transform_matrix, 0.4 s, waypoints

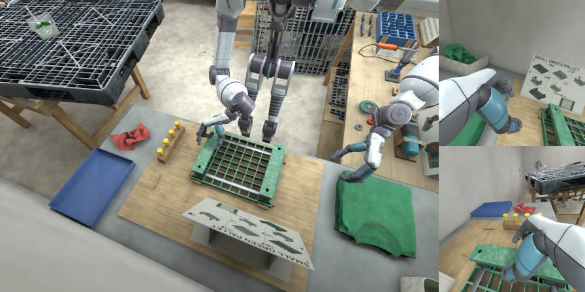R 574 -140 904, 65 1 -76, 0 -100 -2, 46, tips 22 12 153, 22 103 154, 9 55 92. L 544 414 992, 32 -63 -71, -89 -46 1, 60, tips 21 -18 153, 30 -98 155, 6 -99 155. Base. Camera 1027 136 1726, -48 -23 -85, -37 93 -5
right matrix: 0.762 -0.004 0.647 0.574 -0.016 -1.000 0.012 -0.140 0.647 -0.019 -0.762 0.904; gripper: 0.046; thumb: 0.022 0.012 0.153; index: 0.022 0.103 0.154; middle: 0.009 0.055 0.092
left matrix: 0.331 -0.886 0.324 0.544 -0.624 -0.463 -0.629 0.414 0.708 0.006 -0.706 0.992; gripper: 0.060; thumb: 0.021 -0.018 0.153; index: 0.030 -0.098 0.155; middle: 0.006 -0.099 0.155
base: 0.000 0.000 0.000

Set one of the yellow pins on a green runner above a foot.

right matrix: 0.764 -0.005 0.646 0.575 -0.017 -1.000 0.011 -0.141 0.646 -0.019 -0.764 0.910; thumb: 0.022 0.014 0.153; index: 0.022 0.102 0.154; middle: 0.009 0.055 0.093
left matrix: 0.332 -0.886 0.324 0.544 -0.624 -0.463 -0.629 0.415 0.707 0.007 -0.707 0.992; gripper: 0.061; thumb: 0.021 -0.017 0.153; index: 0.030 -0.097 0.155
